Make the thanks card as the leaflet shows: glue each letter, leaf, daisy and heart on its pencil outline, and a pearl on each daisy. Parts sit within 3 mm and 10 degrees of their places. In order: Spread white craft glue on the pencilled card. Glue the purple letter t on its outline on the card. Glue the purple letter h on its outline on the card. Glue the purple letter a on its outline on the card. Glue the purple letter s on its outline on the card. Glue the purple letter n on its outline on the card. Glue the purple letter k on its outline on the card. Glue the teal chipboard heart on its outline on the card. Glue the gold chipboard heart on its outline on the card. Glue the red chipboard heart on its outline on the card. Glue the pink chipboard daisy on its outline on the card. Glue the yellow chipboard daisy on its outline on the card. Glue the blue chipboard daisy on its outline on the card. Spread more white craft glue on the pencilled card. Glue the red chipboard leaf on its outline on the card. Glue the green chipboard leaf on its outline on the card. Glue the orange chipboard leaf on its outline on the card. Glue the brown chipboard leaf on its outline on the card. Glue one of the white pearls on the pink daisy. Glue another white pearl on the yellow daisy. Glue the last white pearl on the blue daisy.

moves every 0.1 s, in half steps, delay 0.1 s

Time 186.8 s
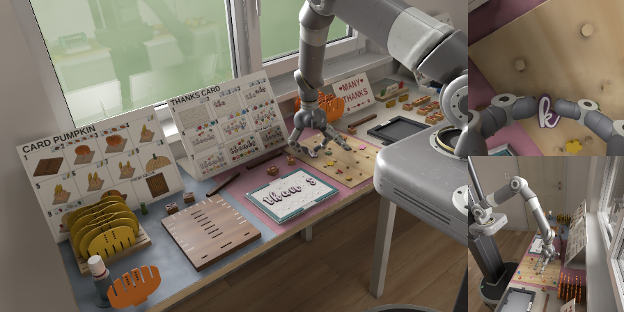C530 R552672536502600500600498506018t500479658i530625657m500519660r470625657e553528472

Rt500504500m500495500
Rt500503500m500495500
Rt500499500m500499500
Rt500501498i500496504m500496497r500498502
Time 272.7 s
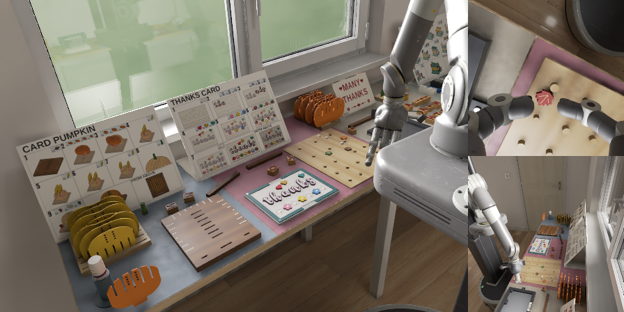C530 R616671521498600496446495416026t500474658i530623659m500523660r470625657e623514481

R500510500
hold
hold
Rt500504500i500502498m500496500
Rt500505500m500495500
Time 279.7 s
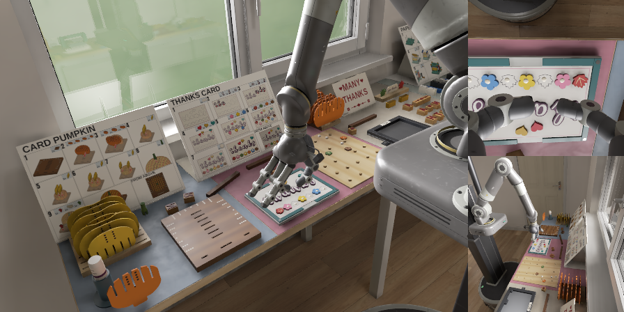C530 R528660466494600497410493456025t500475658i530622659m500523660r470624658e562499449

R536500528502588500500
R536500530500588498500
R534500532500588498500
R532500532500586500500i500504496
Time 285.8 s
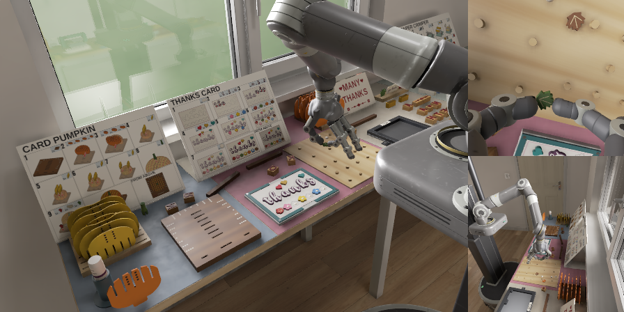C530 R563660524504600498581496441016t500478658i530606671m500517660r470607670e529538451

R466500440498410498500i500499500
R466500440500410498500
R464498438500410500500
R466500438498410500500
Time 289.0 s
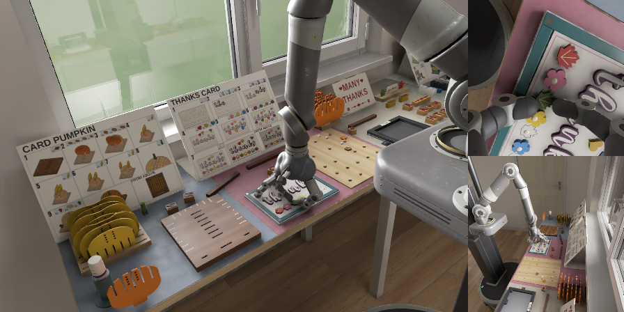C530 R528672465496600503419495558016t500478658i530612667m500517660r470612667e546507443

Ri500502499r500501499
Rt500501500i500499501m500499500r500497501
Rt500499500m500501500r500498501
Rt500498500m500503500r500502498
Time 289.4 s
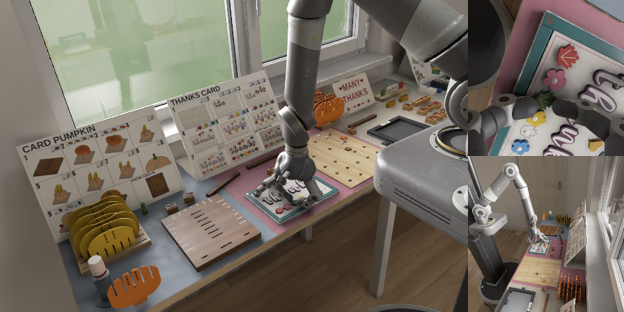C530 R528672465496600503418495558016t500478658i530614666m500517660r470610669e546507443

R502502500r500502498
Rt500499500
R502498500
R502484500r500503497
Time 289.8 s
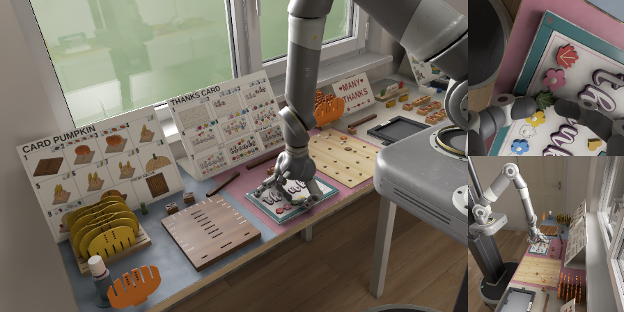C530 R528672465496600504418494558020t500477658i530613666m500520660r470609669e546507444

R502466502498504498500t500498500m500502500r500504496
R510450517498518498500i500503498m500503500r500508494
R521444536500536500500i500507495r500510493
R535460556500560500500i500509493r500510493e509482477
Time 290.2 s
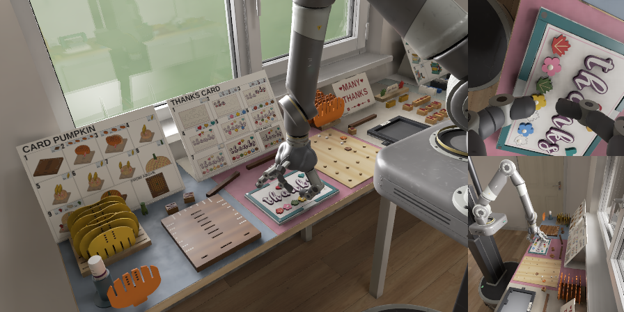C530 R530664467497600503425496566023t500475658i530614666m500522660r470608670e549503438

R546482573498578498500i500508493r500516487
R549496580500586498500i500506495r500510491
R551500582500588498500r500507493
R553500582500586500500r500505496
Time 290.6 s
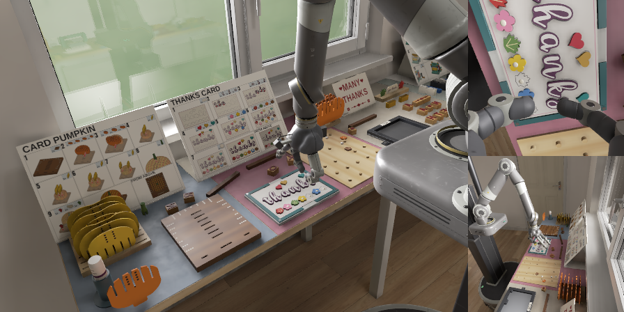C530 R538660481499600504467496594025t500475658i530622659m500523660r470621661e549501437

R553500582500586500500i500501499
R551500582500586500500r500505496
R551500580500586500500r500504496
R553500582502586500500r500502498e473548528
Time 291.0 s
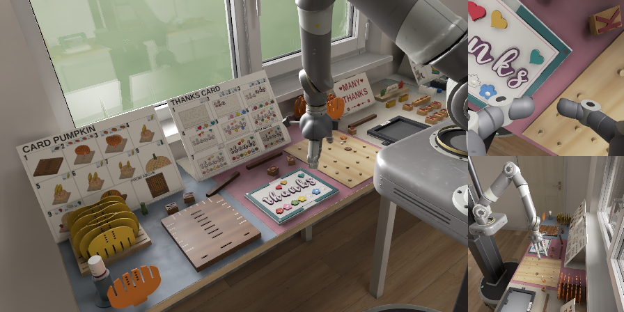C530 R551660501501600502541497591025t500475658i530624657m500523660r470623658e545508443

R551500582502586500500
R551500580500586500500
R553500582500586500500
R553500582502586500500
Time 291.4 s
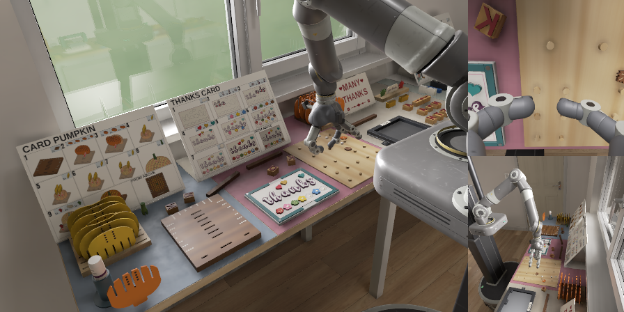C530 R563660519503600500589497545025t500475658i530625657m500523660r470625657e540520451

R553500582502586500500
R551500580502586500500
R551500580502586500500
R553500582502586502500e513568555
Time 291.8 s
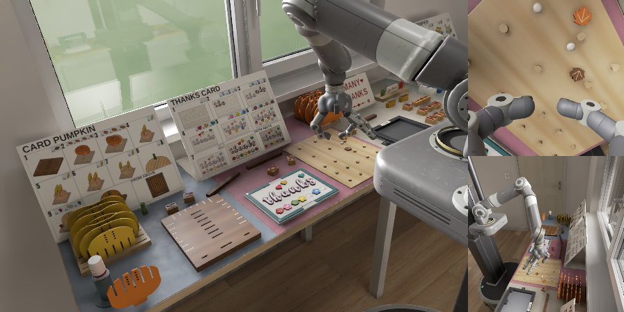C530 R575660537503600499598497480025t500475658i530625657m500523660r470625657e539533462

R553502580502586502500
R548504573502578502500
R540508563502568500500
R530520545502548500500
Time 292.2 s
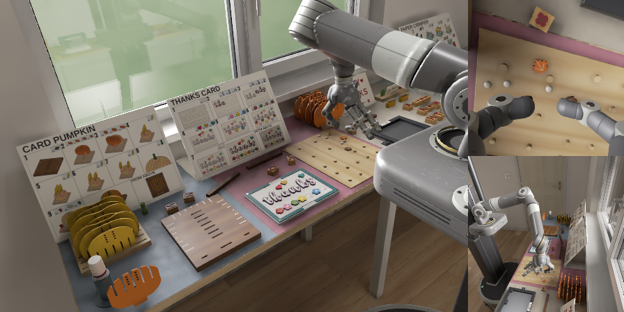C530 R586660554501600498567497426025t500475658i530625657m500523660r470625657e544548474

R518532528502528502500
R508522513502512502500
R502506502
hold
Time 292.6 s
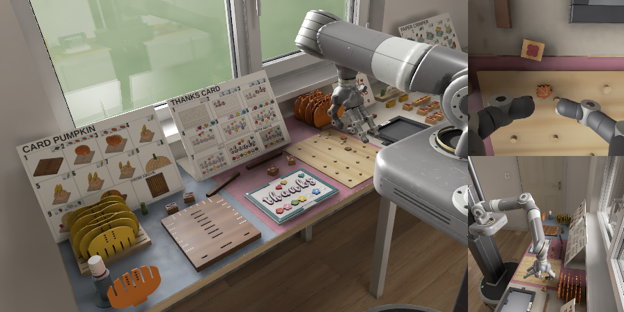C530 R589665559501600498551498414025t500475658i530625657m500523660r470625657e548556480

hold
hold
hold
R500512500
R502524502500502498500
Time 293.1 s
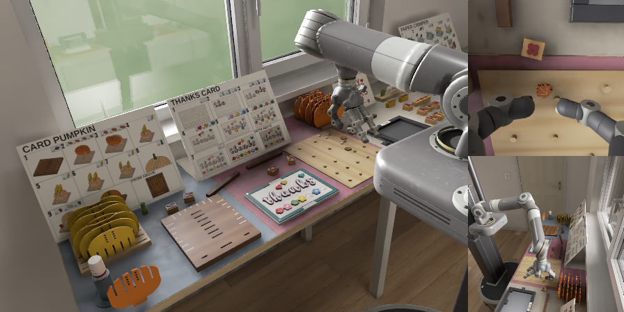C530 R589665559501600498552498414025t500475658i530625657m500523660r470625657e548556480

R502534502
R502534500
R500528498
R500520500
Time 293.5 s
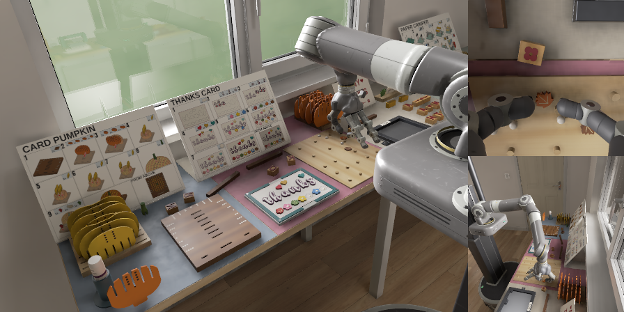C530 R589671559502600498551497414025t500475658i530625657m500523660r470625657e548560481

R500510500
R500502500
hold
Rt500504500m500496500
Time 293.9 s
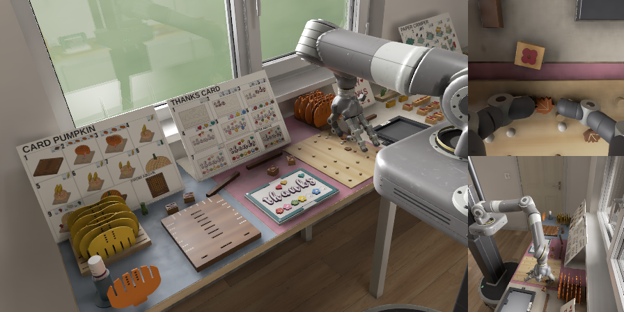C530 R589674559502600498551498414025t500475658i530625657m500523660r470625657e548562481

Rt500505500m500495500
Rm500495500
Rt500504500m500495500
Rt500499500m500499499
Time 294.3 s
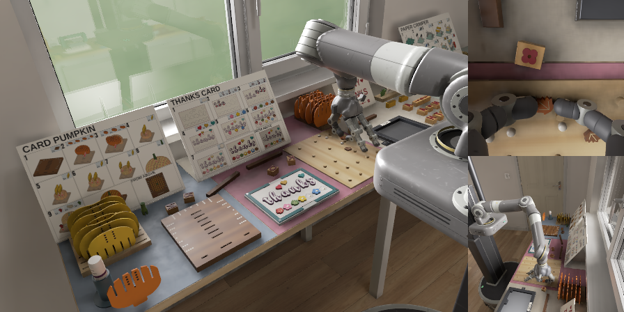C530 R589674559502600498551498414018t500478658i530625657m500519660r470625657e548562481

Rt500500499i500497503m500496498r500497503
Rt500501498i500493506m500495497r500493506
Rt500503499i500493506m500495498
Rt500503499i500492506r500492506
Ri500492506r500492506
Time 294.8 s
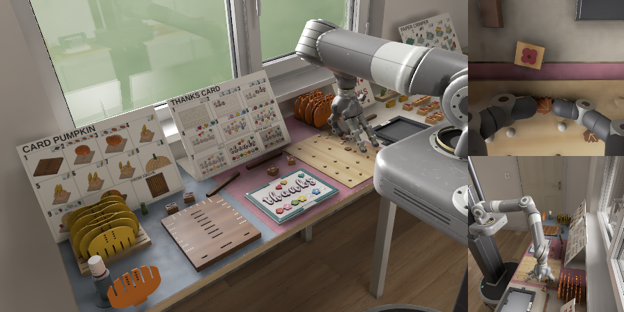C530 R589674559502600498551498414017t500478658i530620661m500518659r470619662e548562481

Ri500492506r500492506
R500498500i500492505r500492505
R500486500i500492505r500492505
R498470498i500492505
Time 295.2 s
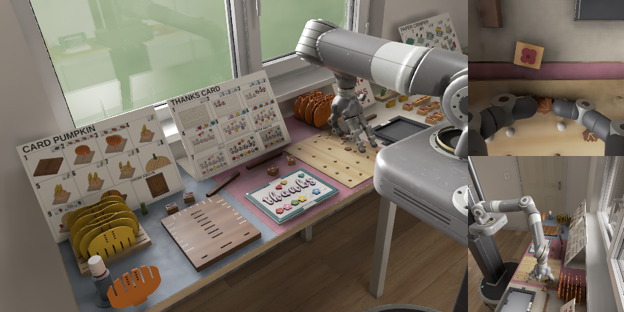C530 R589674559502600498551497414016t500478658i530613666m500518660r470613666e548562481

R490450483500496500500i500493504m500497499r500493504e481464476
R479440460500490500500e467450460
R461450430500482500500i500498501r500497502
R445470404498476498500
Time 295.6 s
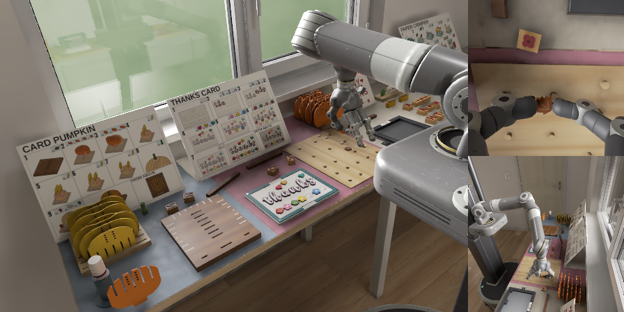C530 R587664555502600498554498416016t500478658i530604672m500518660r470604671e544554476

R440486391496474497500t500503499m500496499
R437496387496472497500i500501499
R439500387496472499500r500501499
R439502387496472499500e455470403
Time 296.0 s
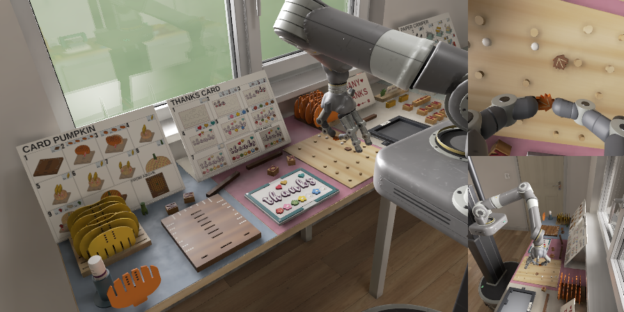C530 R576660536503600498567497426016t500479658i530603672m500517660r470604672e532541458

R437502387496472497500e461472398
R437500387496472497500e471468397
R439500387496472497500
R439500387498472498500
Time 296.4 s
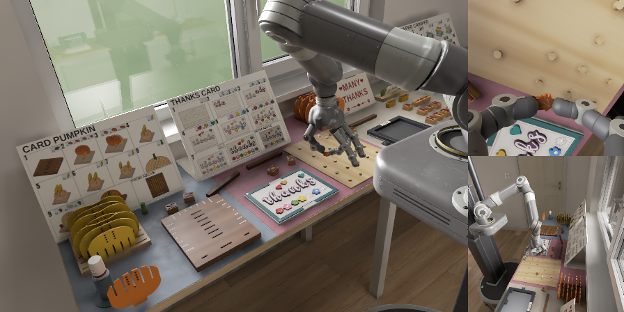C530 R560660508505600497583494445015t500479658i530604671m500518661r470605671e524534436

R437502389498472498500
R440508393498474496500
R448522406498478496500
R460536424498482498500
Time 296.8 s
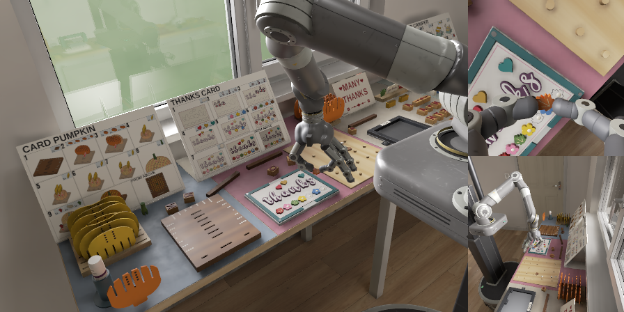C530 R547661483508600498593492463015t500479658i530604671m500518661r470605671e521528411

R476542457498490500500
R490538483498496500500
R498524496
hold
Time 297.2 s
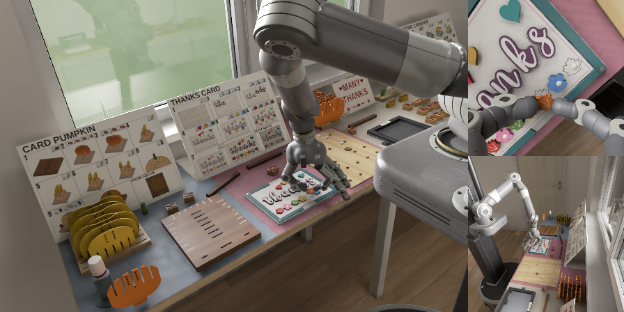C530 R541669472509600498596491472015t500479658i530604671m500518661r470605671e519532404

hold
hold
R500500500500506502500t500502499i500501500
R500500498501512506500i500503499m500497498r500502499e498502498
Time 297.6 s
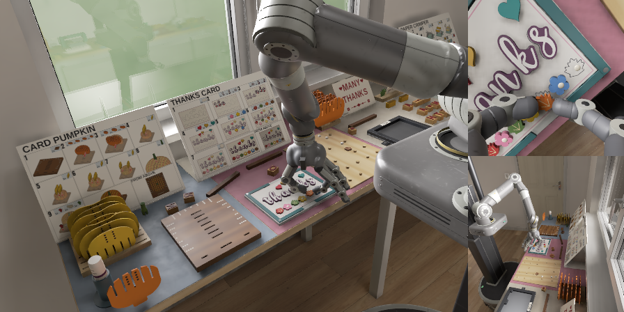C530 R541670472509600498596491472015t500479658i530604671m500518661r470605671e519532404

R499502496503518508500i500504498r500504498
R499506496503522508500t500501499i500504497r500505497
R498512498503514506500i500505497m500497499r500505497
R500514500501506504500i500505497r500505497
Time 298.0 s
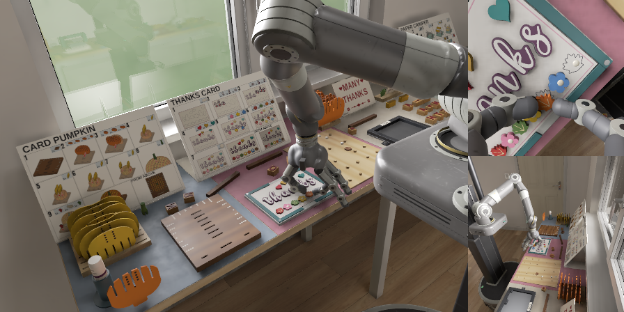C530 R540671471504600499591496460016t500479658i530608669m500518660r470608669e519533404

R500508500i500504497m500498499r500504497
R500502500i500503498r500503498
Rr500502498
Ri500502499r500502498
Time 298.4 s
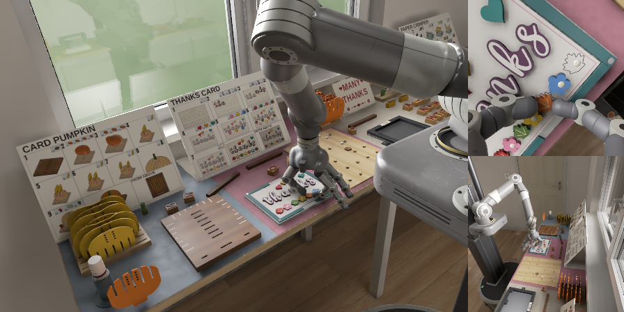C530 R540672471502600499590498457016t500478658i530613666m500517660r470613666e518534405

Ri500501499r500502499
R502500502i500501499r500502499
R502500504500502500500
hold
hold
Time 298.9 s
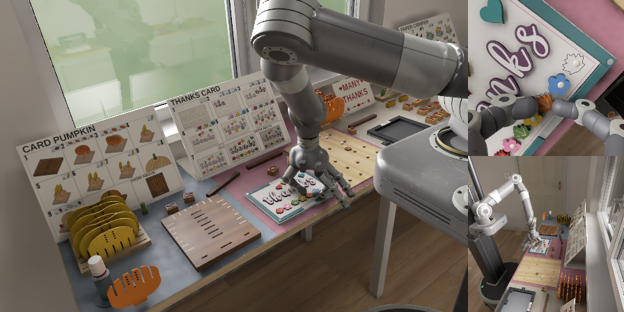C530 R540672472502600499590498457016t500478658i530615664m500517660r470616664e518534405

hold
Rt500501500m500499500
Rt500499500m500499500
Rt500498500m500502500
R500502500
Rt500499500
Ri500504497m500502500r500504497
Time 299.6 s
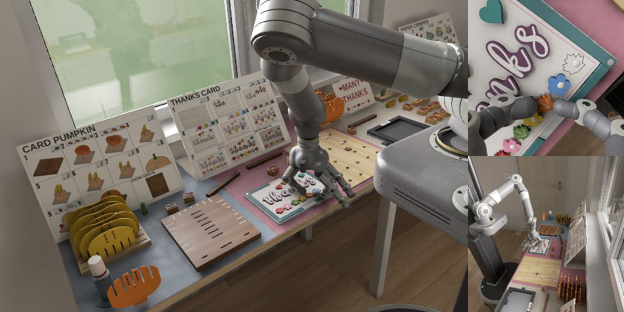C530 R540673472502600499590497457019t500477658i530615664m500519660r470616664e518534405

R500490500i500505496m500502500r500505496
R500472500i500505496r500505496
R505454505500488500500t500498500i500505496m500503500r500504496
R512444515500468500500i500504497r500504497
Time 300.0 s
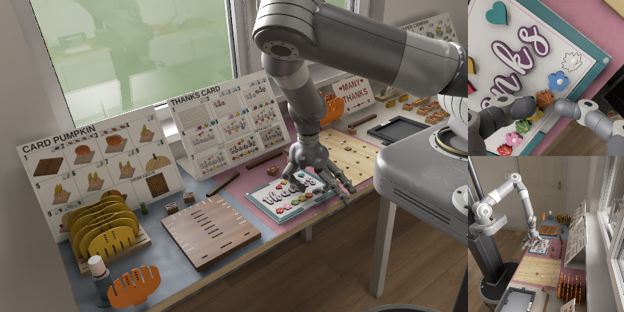C530 R540668472502600499591498458021t500477658i530620661m500521660r470620661e519532405

R519452526500446500500i500504497
R525472537500426498500r500503498
R530490543500414498500
R530498545500412500500
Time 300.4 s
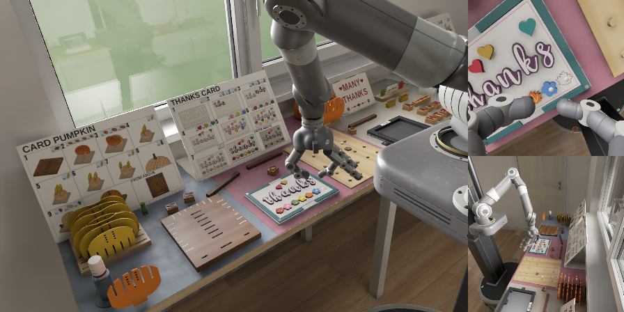C530 R545660478503600500600497503024t500475657i530625657m500523660r470625657e525521410

R532500542500412500500
R532500542500412500500r500501499e530476565
R530500543500412500500
R532498542500410498500
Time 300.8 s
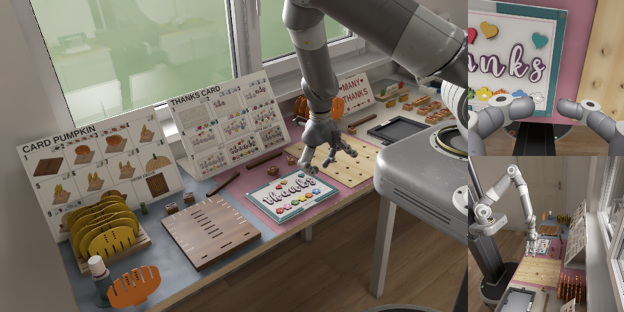C530 R552660488502600502575497566024t500475657i530625657m500523660r470624658e532514426

R532498542502410500500
R532500542502412500500
R532500542500412500500r500502498
R530498545500412500500
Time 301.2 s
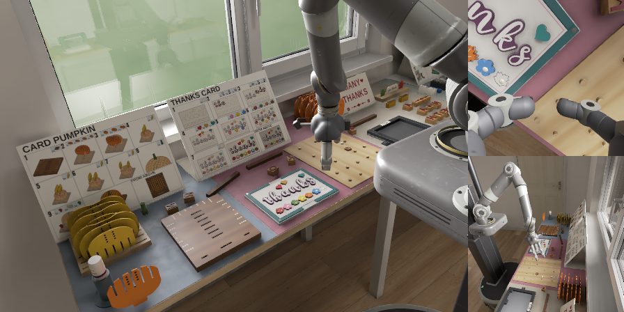C530 R559660497501600503515497599025t500475657i530625657m500523660r470623658e543509441

R530498545500412500500e554488556
R532500542500412500500e553492554
R532500542500410500500e559494553
R532500544500410500500e561496551
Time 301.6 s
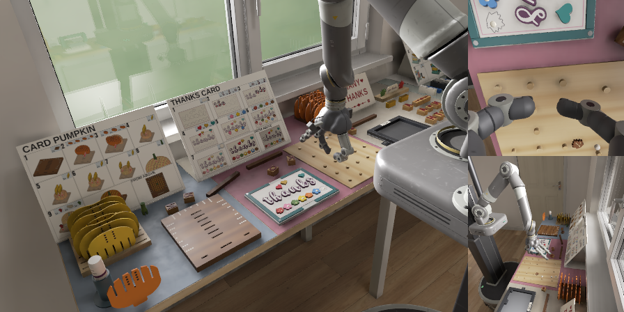C530 R565660507498600503449497586025t500475657i530625657m500523660r470623659e556506454

R532498544500412502500e558498547
R530498545500412502500
R530500543500412500500
R532500544500412500500
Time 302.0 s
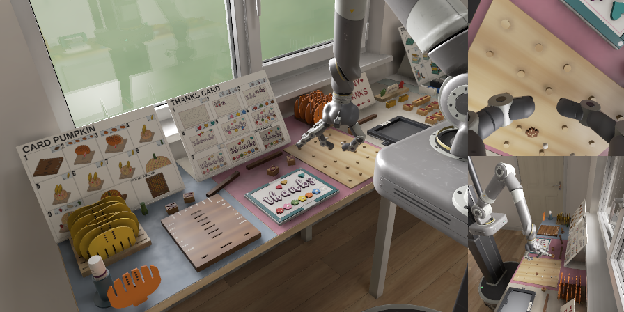C530 R572660517497600501406496533025t500475657i530625657m500523660r470623659e569506464

R532500544500412502500
R532500544500412502500
R530500543500412502500e546512530
R530500543500412500500
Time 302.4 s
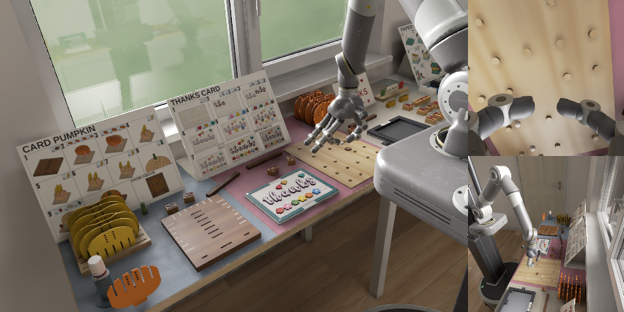C530 R579660527496600498406496465025t500475657i530625657m500523660r470623659e582508473

R527502541500416500500
R527504539500424502500
R522514531500440500500e546520526
R515526520502460500500e538526527
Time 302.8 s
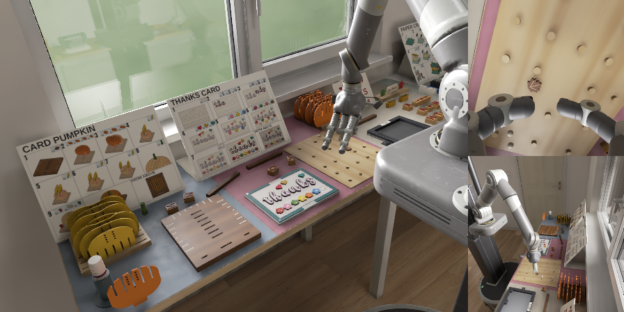C530 R586661535497600496444495417025t500475657i530625657m500523660r470623659e592511479

R505528511502478500500e525522521
R501514504500492500500e511510509
R500502500e502502502
hold
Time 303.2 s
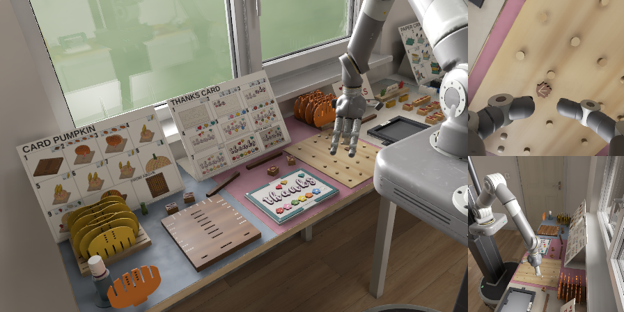C530 R587665537498600495457495410025t500475657i530625657m500523660r470623659e597516484

hold
R502512500
R502524498
R502532498502500502500e518520516
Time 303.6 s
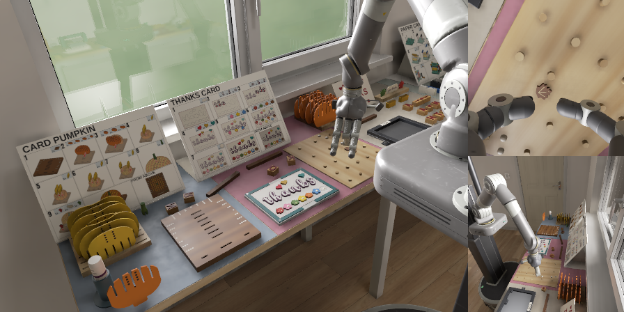C530 R587667537498600495457495410025t500475657i530625657m500523660r470623659e597516484

R502534500e518522516
R502528500e506520513
R498518500e499514508
R500508500e501506504
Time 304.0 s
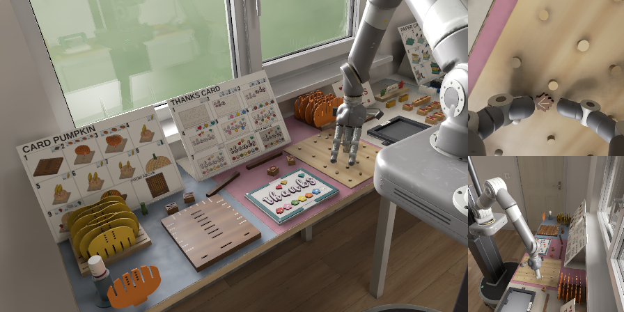C530 R587673537498600496457496410025t500475657i530625657m500523660r470623659e600521487

hold
hold
Rt500504501m500496500r500502498
Rt500505501m500495500
Rt500505500m500495500
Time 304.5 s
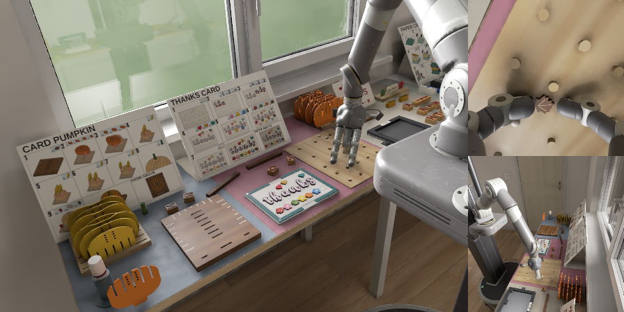C530 R587674537498600496457496410024t500475658i530625657m500522660r470623659e600521488

Rt500504500m500495500
Rt500500499m500498500
Ri500499501m500497499r500502498
Rt500501498i500495504m500495497r500498502
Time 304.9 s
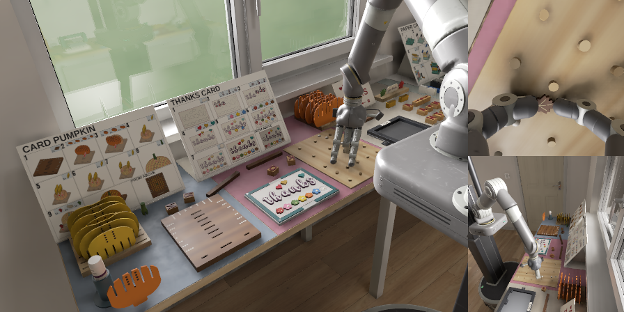C530 R587674537498600497457496410016t500479659i530625657m500518661r470622660e600521488

Ri500492506r500494505
Rt500503499i500492506m500495498r500493506
Ri500492506r500493505
Ri500492506
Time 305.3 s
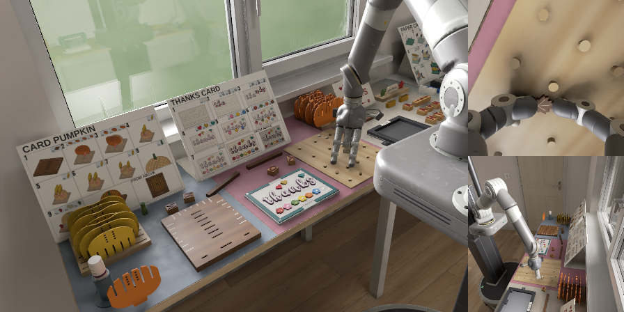C530 R587674537498600497457496410016t500478658i530619662m500517660r470618663e600521488

Ri500492505r500497502
Ri500492505r500495503
R498502500i500492505r500494504
hold
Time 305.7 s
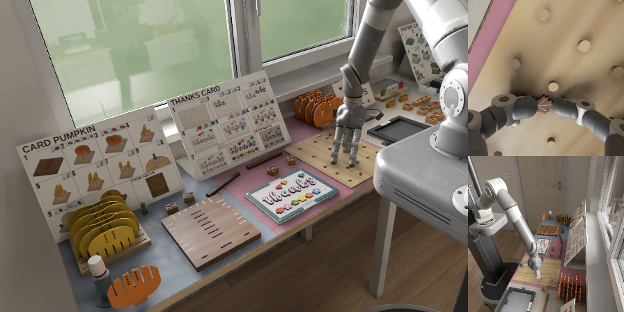C530 R587674537498600496457496410016t500478658i530610668m500517660r470612667e600521488

Ri500492505r500494504
hold
hold
R500488502i500493504m500496498r500497502
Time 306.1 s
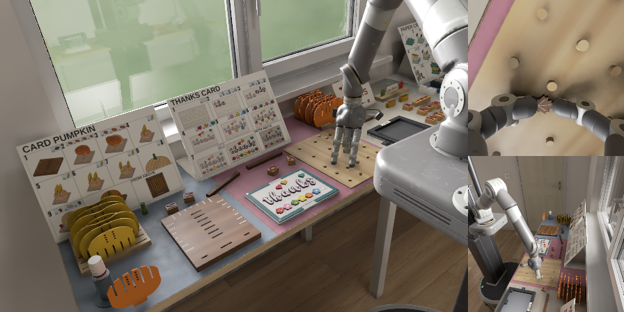C530 R587674537497600495457495410016t500478658i530608669m500517660r470609669e600521488

R498468500502504498500
R492446487502518498500
R482436472500538500500i500499500r500501499
R470450453500562500500i500501499
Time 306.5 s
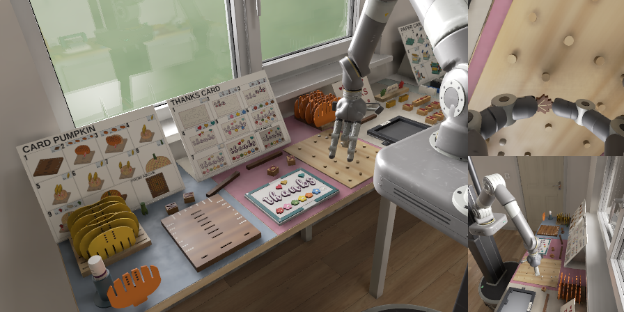C530 R586665535497600497448496414016t500478658i530602673m500517660r470606671e599516484

R462476436500582500500i500502499
R457492429500590500500r500499500
R456496427498592500500
R456500427498592500500e436478458
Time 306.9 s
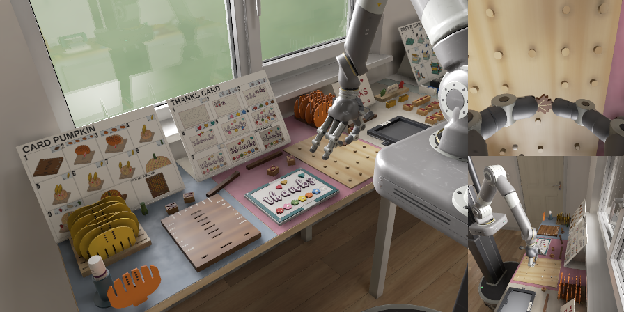C530 R577660521495600499408495461016t500478658i530604672m500517660r470606671e590506474

R455502429498592500500e434482456
R455500429500592500500i500501499e439484451
R456500427500590500500e439484449
R457498429500590500500e439488445
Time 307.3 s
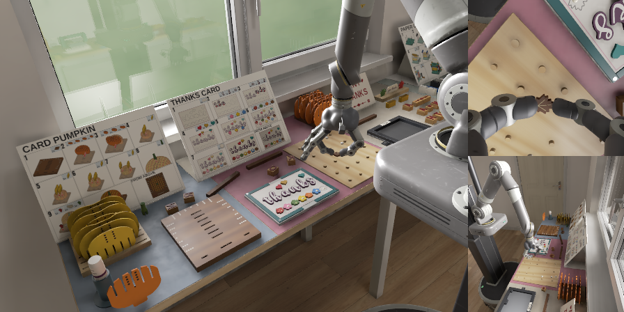C530 R567660505495600502405495532016t500478658i530604672m500517660r470605671e577502464

R455500429500590500500e436492442
R457502429498588500500e435496436
R457502431500586500500e435500434
R462516438500578500500e439510449
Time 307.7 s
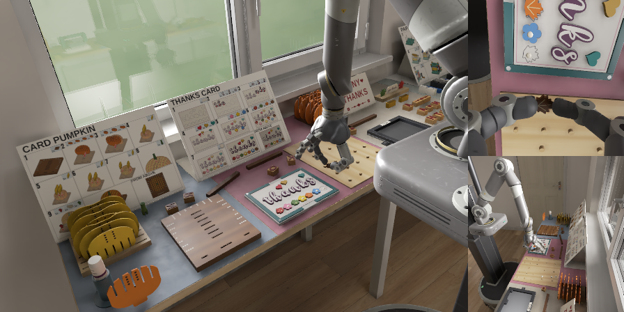C530 R558660490498600505448495585016t500478658i530605671m500517660r470605671e563500451

R467534448500566500500e446524473
R480544468500542500500e466530504
R490542487500518500500
R498526496
